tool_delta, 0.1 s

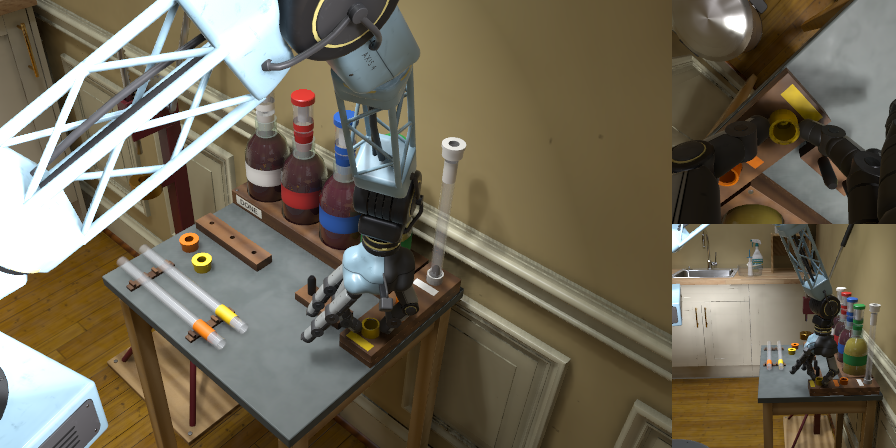R 73 878 812, -4 100 1, -100 -4 -2, 26, tips 0 -25 175, 30 106 172, 0 24 178, -30 99 175. Camera 935, 1 63 77, 100 -1 0

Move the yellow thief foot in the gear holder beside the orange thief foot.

R500500500500500500501t500500500i500501500m500500500r500500500
